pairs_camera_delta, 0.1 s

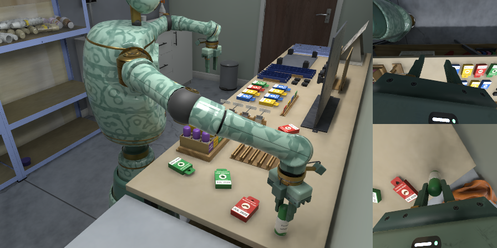R 273 246 825, 4 87 49, 47 42 -78, 31. L 136 -302 1617, 2 87 49, 71 -36 61, 50. Base. Camera 697, -2 -88 -48

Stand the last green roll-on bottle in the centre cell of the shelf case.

R: position x=+0 y=-6 z=-3 grip=-5 | L: position x=+0 y=+0 z=+0
